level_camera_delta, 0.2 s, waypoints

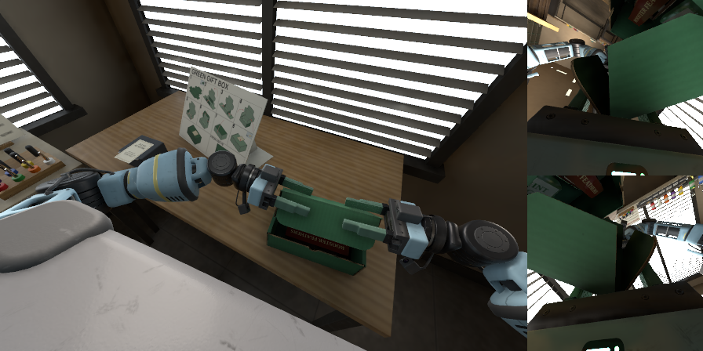R 188 360 214, -91 13 38, -40 -25 -88, 65. L 96 361 249, 93 13 -35, 31 27 91, 65. Base. Head 22 48. Camera 540, 0 74 67, 100 0 0

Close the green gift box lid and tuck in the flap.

R496519493532498473488 L498518493542501498487 B500500500 E497499
